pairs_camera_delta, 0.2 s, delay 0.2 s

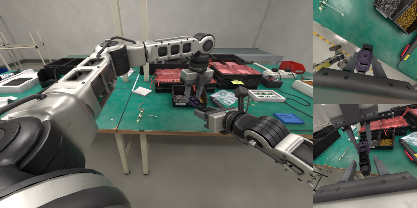R 177 26 482, -30 -19 94, 95 -17 27, 52. L 151 -26 543, 0 83 56, 95 -17 26, 41. Camera 1190, 0 -83 -56

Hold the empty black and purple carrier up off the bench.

R: position x=-1 y=-1 z=+1 rotation rx=+0.0 ry=+0.1 rz=+0.0 grip=-40 | L: position x=+0 y=+0 z=+0 grip=-10
